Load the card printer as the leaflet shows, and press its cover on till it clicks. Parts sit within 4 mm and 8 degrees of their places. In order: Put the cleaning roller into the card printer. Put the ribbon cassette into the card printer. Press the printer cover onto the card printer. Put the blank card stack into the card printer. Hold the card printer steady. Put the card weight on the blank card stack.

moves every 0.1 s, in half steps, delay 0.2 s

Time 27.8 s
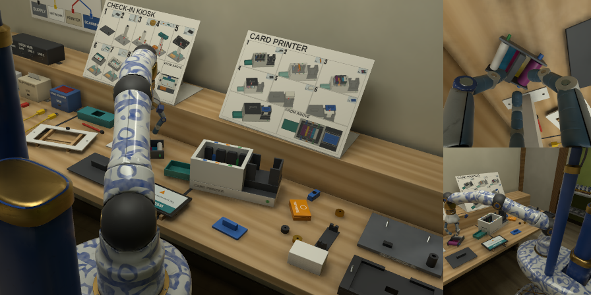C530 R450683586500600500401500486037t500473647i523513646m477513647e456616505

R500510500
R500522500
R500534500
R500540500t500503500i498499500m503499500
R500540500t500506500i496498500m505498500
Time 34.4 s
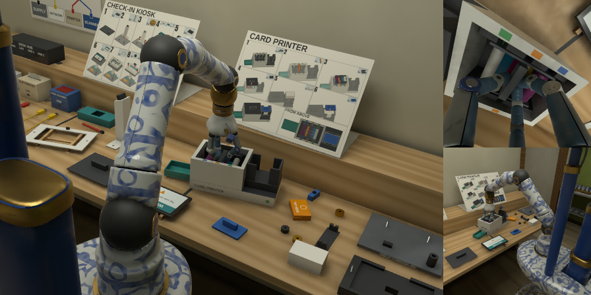C530 R510681547501600503403500526007t500481646i505504644m493504643e476583480

Rt500519490i491489492m505492495
Rt500507497i498495498m501496499
Rt500499500i501500500m499500500
R500498500t500498500i501500500m499500500
Rt500498500i502500500m498500500
Rt500498500i502500500m497500500
Rt500497500i504501500m496501500
Rm496501500
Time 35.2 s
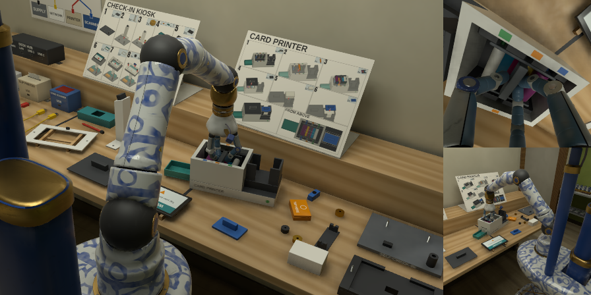C530 R510681547501600503403500526012t500478646i507507645m491506644e476583480

Rt500500499i504500500m496501500
R500498500t500503500i502500500m498500500
R500486500t500504500m500499500
R498472499i499500500m501500500
R491452500m501500500
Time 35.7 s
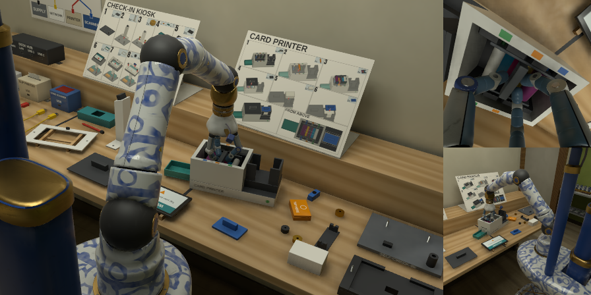C530 R510680547501600503403500526018t500477646i511508645m487507644e476583480

R478438502500502500500t500499500i501500500m499501500
R442448507500510500500t500494500i511506501m491505502e466484484
R405468512500522500500i513506501m490506502
R383488514497540501500t500495500m491505502
R377498512499556502500t500498501i506503501
